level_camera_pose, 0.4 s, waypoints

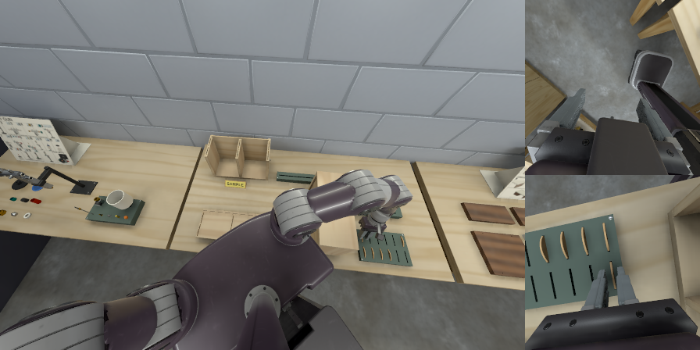R 507 915 173, -4 94 -34, -99 0 11, 19. L -474 658 -193, 0 100 0, 82 0 57, 94. Base. Head -34 60. Camera 1738, 0 87 50, 100 0 0
R627729293496594466401500511019 L381664202500600500582500557094 B500500500 E500500

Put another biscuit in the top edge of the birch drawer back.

R627730293496594466401500511019
